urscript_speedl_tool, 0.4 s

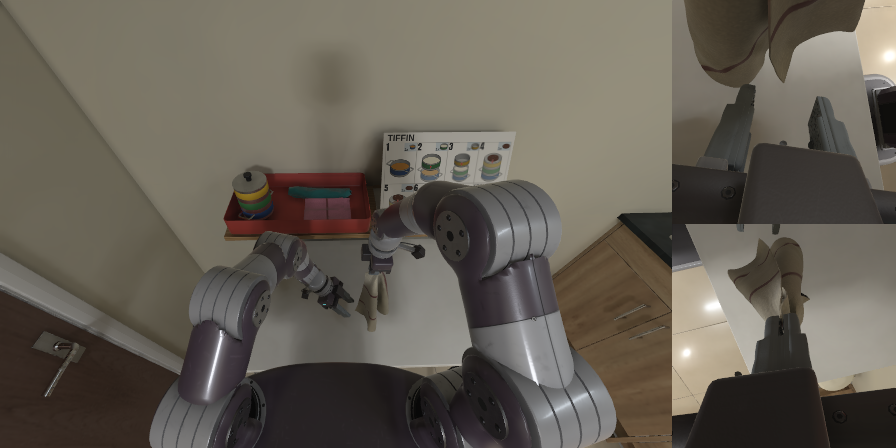R 108 612 377, -3 99 10, 0 -10 99, 2. L 41 859 374, 61 77 -19, -27 -2 -96, 45. Base. Head 0 48. Camera 1010, 0 74 67, 100 0 0

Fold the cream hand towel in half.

speedl(in_tool([0.000, 0.000, 0.000, 0.00, 0.00, 0.00]), a=5) # right
rq_move(255) # right
speedl(in_tool([0.045, 0.001, 0.044, -0.09, 0.03, 0.10]), a=5) # left
rq_move(133) # left
set_base([0.000, 0.000, 0.000])
set_head([0.00, 0.00])
